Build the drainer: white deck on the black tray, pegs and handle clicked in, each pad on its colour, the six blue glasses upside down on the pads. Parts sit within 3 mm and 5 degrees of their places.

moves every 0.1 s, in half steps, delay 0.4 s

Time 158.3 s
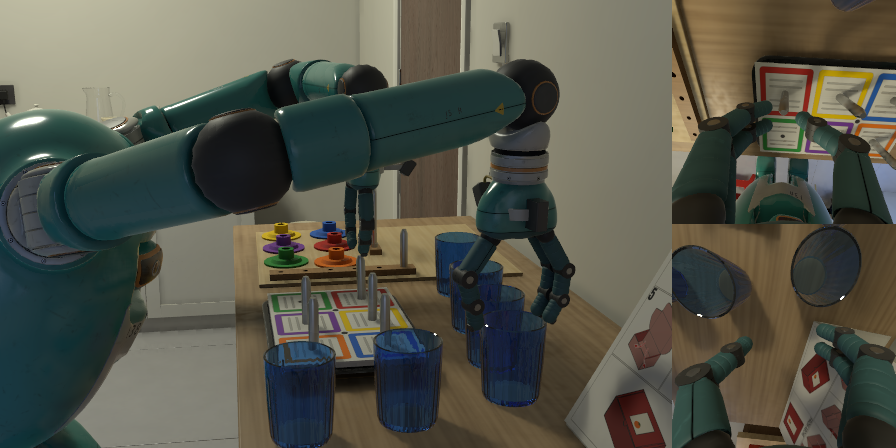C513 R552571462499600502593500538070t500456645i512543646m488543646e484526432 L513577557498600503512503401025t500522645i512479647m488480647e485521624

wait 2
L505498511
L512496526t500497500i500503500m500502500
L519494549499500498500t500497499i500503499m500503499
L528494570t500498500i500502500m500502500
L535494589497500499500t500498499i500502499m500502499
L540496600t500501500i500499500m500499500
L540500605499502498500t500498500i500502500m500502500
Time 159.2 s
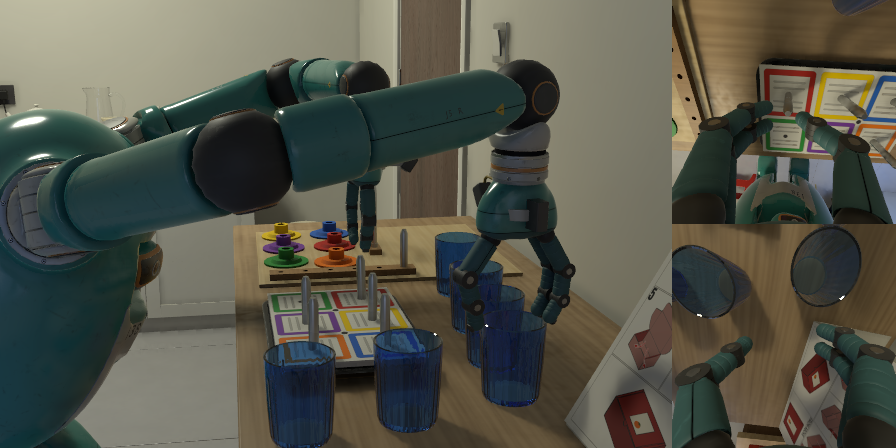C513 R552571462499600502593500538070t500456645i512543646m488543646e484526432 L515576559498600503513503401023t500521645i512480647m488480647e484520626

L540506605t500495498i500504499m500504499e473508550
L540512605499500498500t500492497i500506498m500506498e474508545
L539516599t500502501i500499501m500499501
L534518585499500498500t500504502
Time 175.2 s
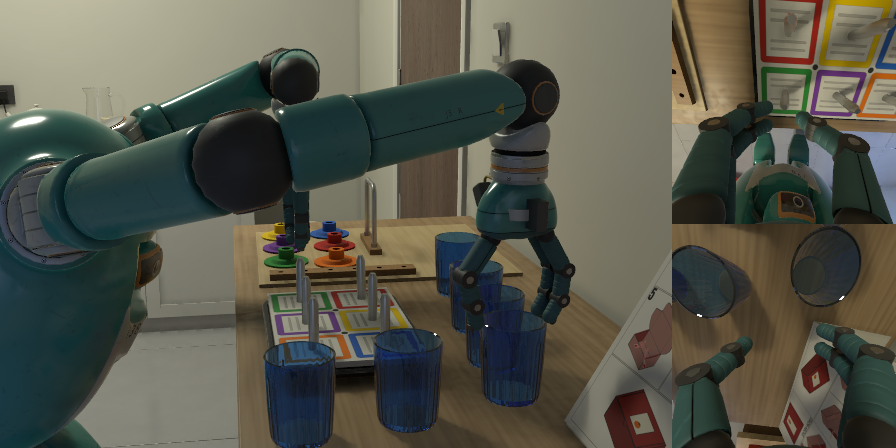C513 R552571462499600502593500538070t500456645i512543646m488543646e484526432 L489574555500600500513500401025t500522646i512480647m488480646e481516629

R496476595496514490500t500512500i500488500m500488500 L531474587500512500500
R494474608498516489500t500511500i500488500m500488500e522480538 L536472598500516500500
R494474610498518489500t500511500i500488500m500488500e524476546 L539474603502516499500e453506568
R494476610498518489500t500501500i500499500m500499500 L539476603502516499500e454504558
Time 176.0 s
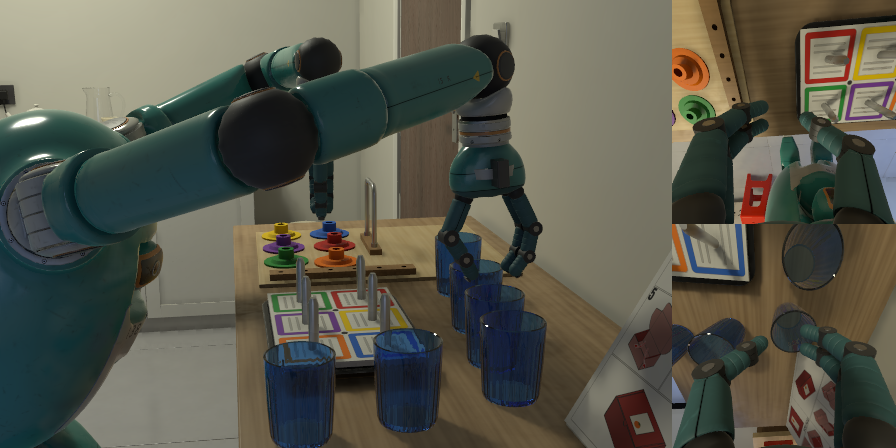C513 R550563492510599498597490522029t500476645i512522646m488522647e491520445 L500566583500600500497500400034t500526646i512475647m488475646e467518652

R495488612500518488500t500499500i500501500m500501500e520480584 L539496599502516499500
R495492612501516487500t500502500i500498500m500498500 L534500592502514499500
R493494613501516487500t500500501i500499501m500500501 L528502575502512499500
R493496613501518487500t500501500i500499500m500499500 L520502554502510499500
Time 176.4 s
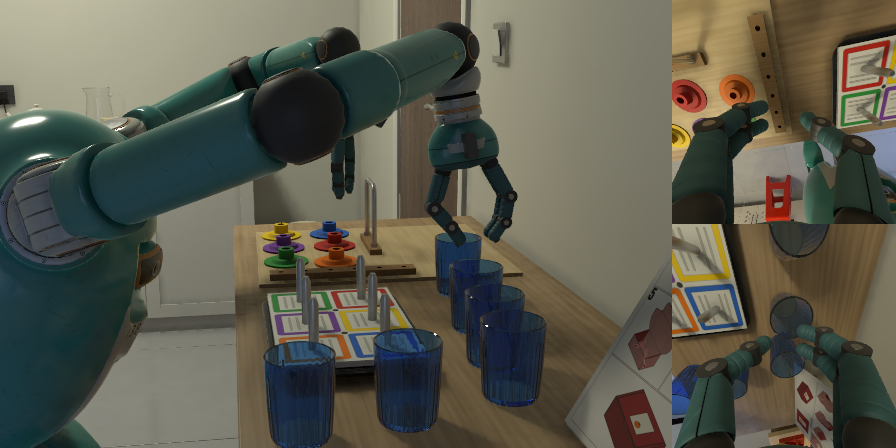C513 R549560516518598496598482509025t500478645i512521646m488520646e498517460 L508563606500600499485499401034t500526646i512475647m488475646e458521661

R493498613501518487500t500505499i500496499m500496499e501492603 L511500529
R495502612500516486500t500501500i500499500m500499500e493494606 L505500511
R495504612502516485500t500503499i500498499m500497499e487498607
R494506610503516486500t500498501i500501501m500501501e481504609 L500500500500500500500
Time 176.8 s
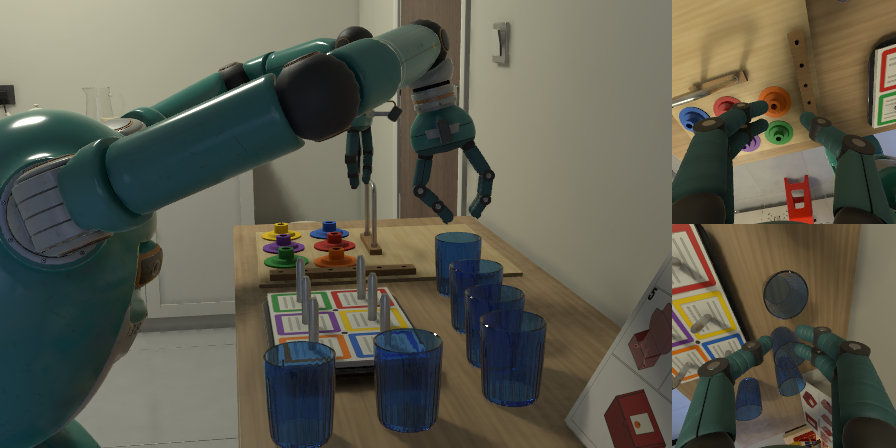C513 R548558540527596493596473496022t500480645i512519646m488519646e500514481 L515563624500600500476500403034t500526646i512475647m488475646e454523665

R494506599504514488500
R496508580503512489500
R498506553502508492500m500501500
R499502532501504494500
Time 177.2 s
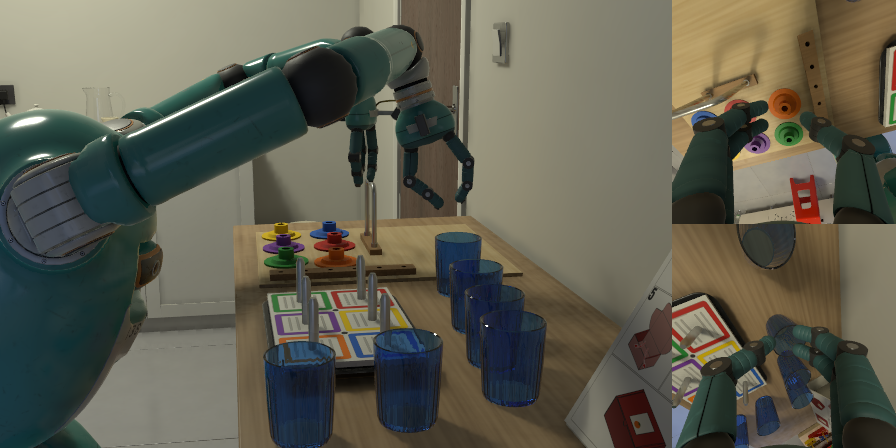C513 R547558565535593490592464484017t500483644i512517646m488517646e498514505 L516563626500600500474500403034t500526646i512475647m488475646e454523665

R500500514
hold
hold
hold
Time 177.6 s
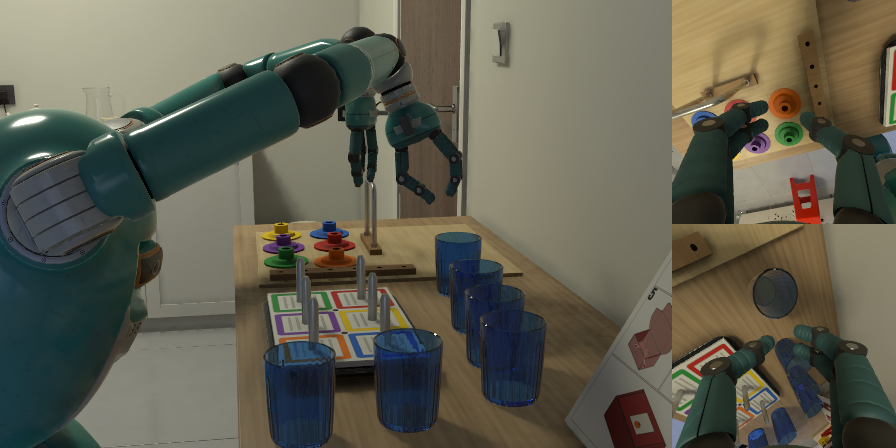C513 R546559580540591489588458476020t500481645i512519647m488518647e494516518 L516563626500600500474500403034t500526646i512475647m488475646e454523665

B500502504
B501506515
B502511531
B502517547
B503522559
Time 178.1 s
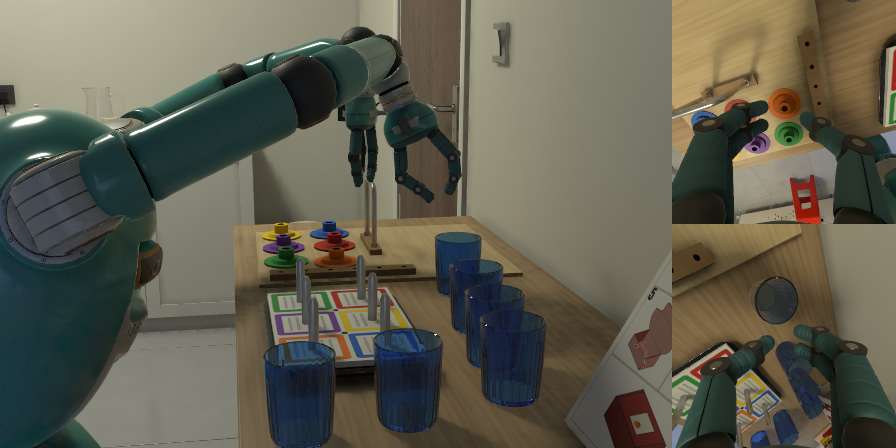C513 R546559581541590489587457476021t500481645i512519647m488519647e493516519 L516563626500600500474500403034t500526646i512475647m488475646e454523666

B503525567
B503525569
B503524567
B503522560
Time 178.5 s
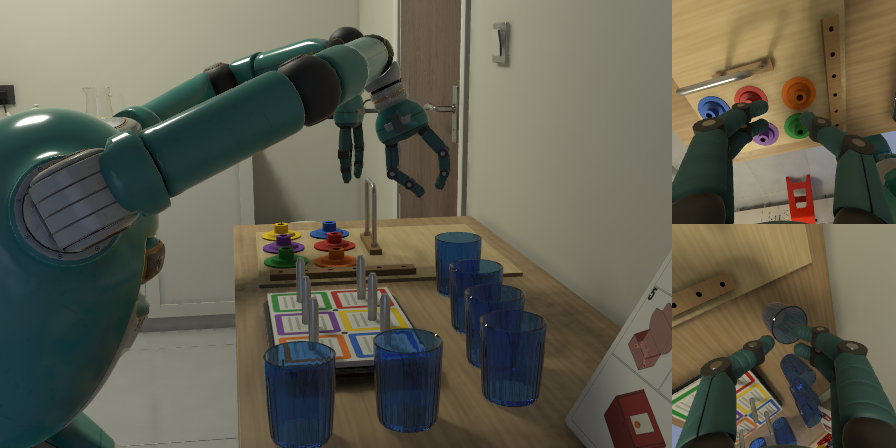C513 R541559602542591493589458485021t500481645i512519647m488519647e495516539 L506563644500600500484500401034t500527646i512475647m488475646e437523679

B502518550
B501513536
B501507520
hold
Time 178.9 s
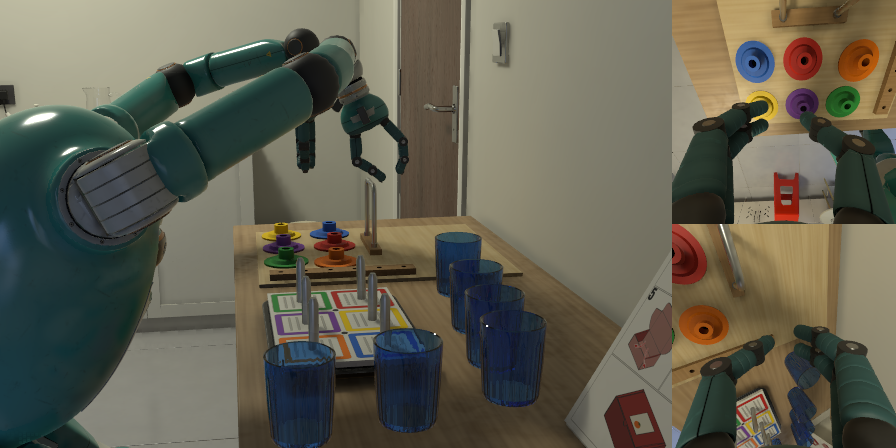C513 R524559641542591502590458504021t500481645i512519647m488519647e493516570 L482563676500600500505500400034t500527646i512475647m488475646e408523695

L503500498
hold
hold
hold
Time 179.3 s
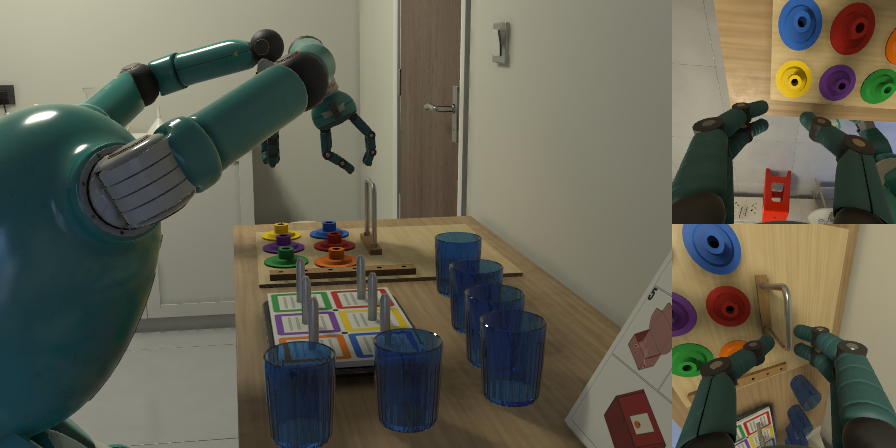C513 R514559658542590505590457512021t500481645i512519647m488519647e490516580 L469563688500600500514500401034t500527646i512475647m488475646e397523700

hold
hold
R504502502 L500512500
R507504503500502500500 L502528499
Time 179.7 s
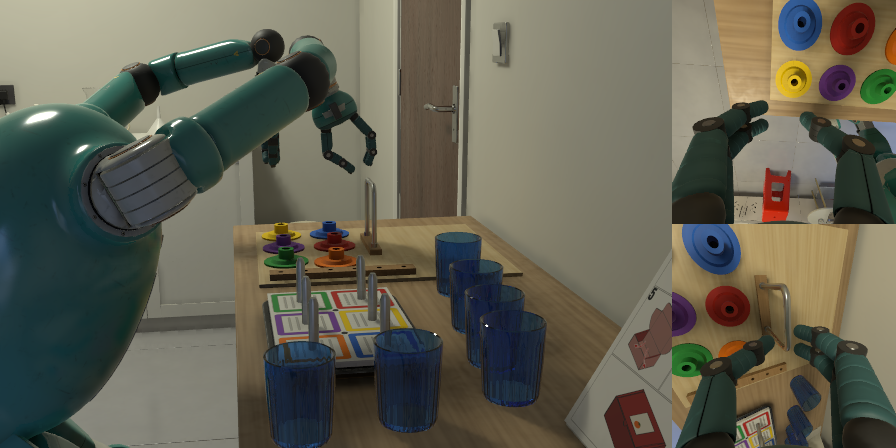C513 R515559657542590506590457512021t500481645i512519647m488519647e491516580 L470563688500600500514500401034t500527646i512475647m488475646e398523699

R508508505 L502554499
R508508505500502500500 L503572498500502500500
R505504504 L504582500
R504502502 L504578500
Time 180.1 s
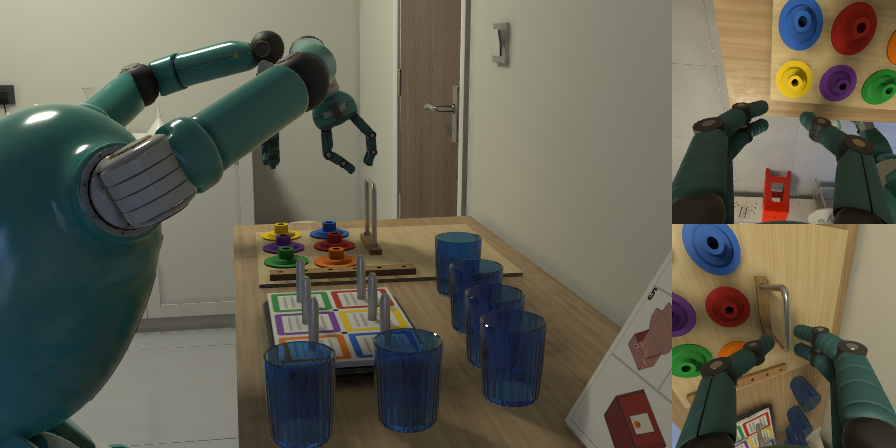C513 R515560658542591505590458511021t500481645i512519647m488519647e490517580 L470566688500600500514500401034t500527646i512475647m488475646e397524700

L503558498
L502536499
L500516500
hold
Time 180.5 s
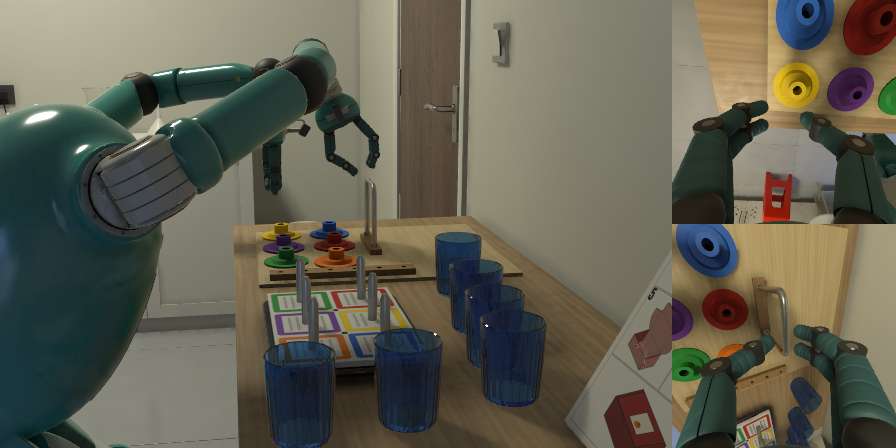C513 R516561658542591505590458510021t500481645i512519647m488519647e490518581 L470582687500600500513500401034t500527646i512475647m488475646e397530701

hold
hold
hold
hold
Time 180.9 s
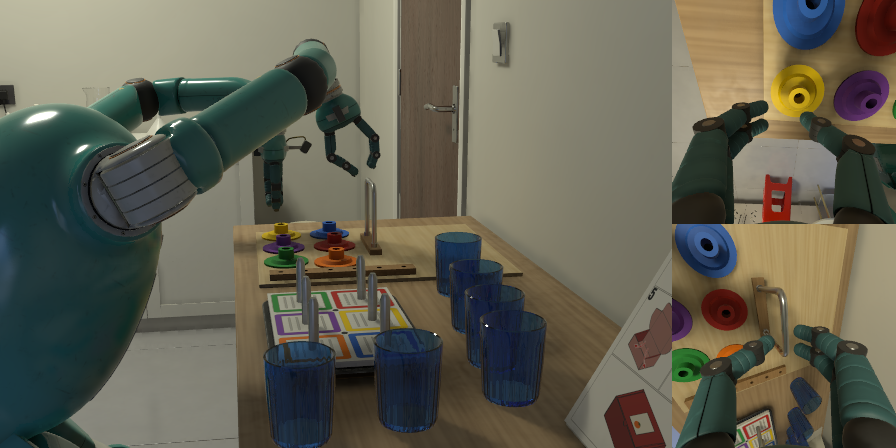C513 R516561658542591505590458510021t500481645i512519647m488519647e490518581 L471587687500600500513500401034t500527646i512475647m488475646e397532702

hold
R503504501 L505502492
R504508500 L511504484
R510518501 L514506477
R514526500t500504500i500496500m500496500 L514506477e518496495
R514530500t500505500i500495500m500495500 L510504482
R513526501t500505500i500495500m500495500 L505502490
R508520502t500505500i500495500m500495500 L502502496
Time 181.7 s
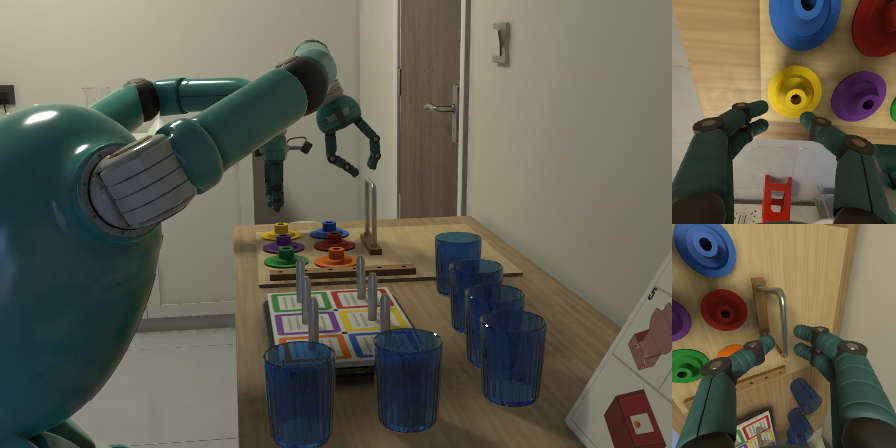C513 R517562659542591505590458510021t500481645i512519647m488519647e490519581 L472588685500600500513500401034t500527646i512475647m488475646e399532701

R506512501t500505500i500495500m500495500 L502502499
Rt500505500i500495500m500495500
Rt500504498i500496498m500496498
Rt500514493i500488495m500489495
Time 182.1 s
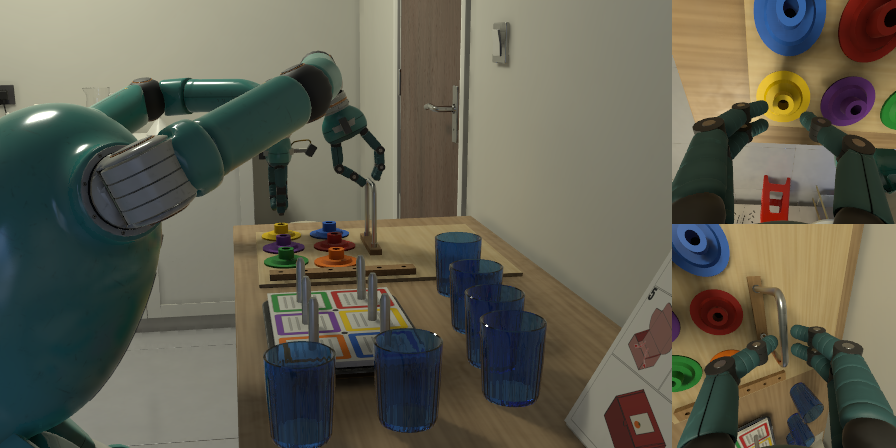C513 R520568659542591505590458510011t500486645i512514647m488514647e492522581 L474588682500600500513500401034t500527646i512475647m488475646e401532701

Rt500523487i500481491m500482491
Rt500525485i500480490m500480490
Ri500479490m500479490
R500496500
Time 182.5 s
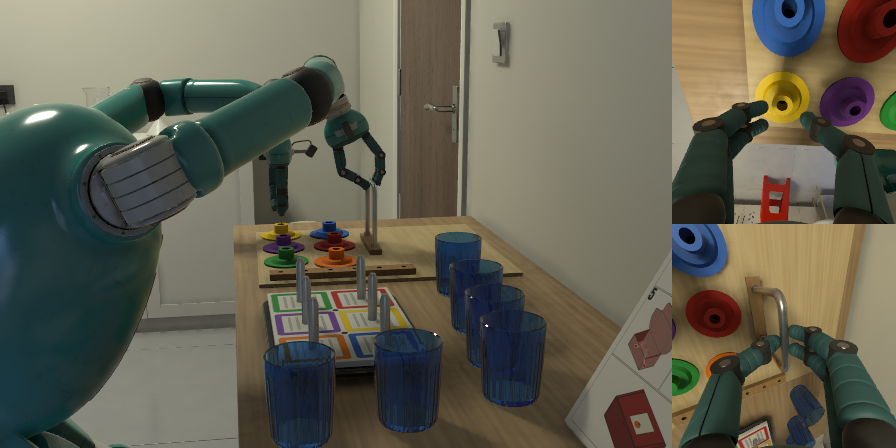C513 R521569659542591505590458510006t500488646i512512647m488511647e492523581 L474589682500600500513500401034t500527646i512475647m488475646e401532701

R500492500
R498484497
R498476489
R499468472500496500500
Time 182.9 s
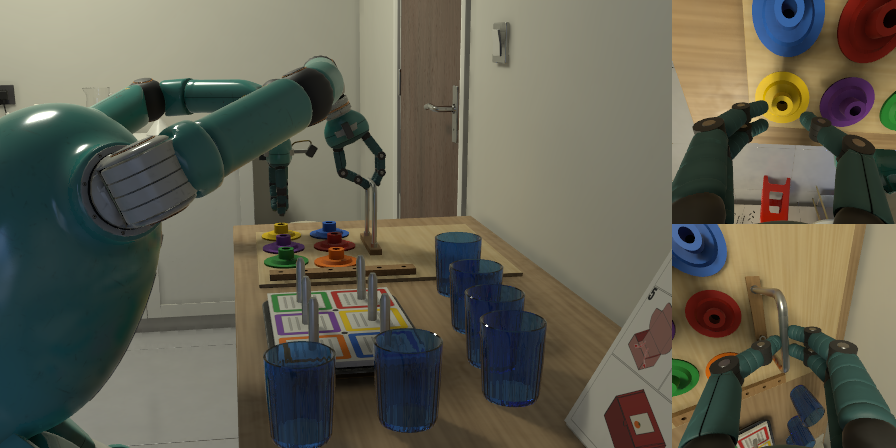C513 R521569659542591505590458510004t500490644i512511646m488511646e492523581 L474589682500600500513500401034t500527646i512475647m488475646e401532701

R498466452499492503500
R497470424499488503500e557464414
R496476403501486502500e562460395
R494480390500484500500
